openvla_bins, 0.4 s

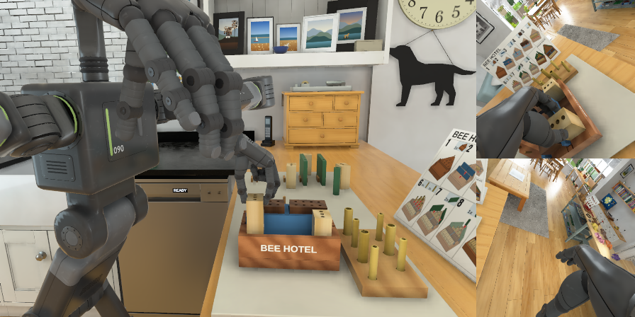R -54 -22 268, 2 97 23, 84 11 -53, 96, tips 15 -12 123, 21 106 124, 4 106 125, -13 107 122, -28 104 102. L 38 83 701, 2 97 24, -99 -2 17, 29, tips 17 -24 127, 21 -68 127, 3 -67 128, -10 -40 67, -21 -39 60. Base. Camera 404, -2 -97 -23

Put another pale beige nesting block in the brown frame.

128 128 128 128 128 128 255 128 128 128 128 128 128 128 128 128 128 128 128 128 128 128 128 136 130 128 128 128 38 128 128 128 128 128 128 128 128 128 128 128 128 128 128 128 128 128 128
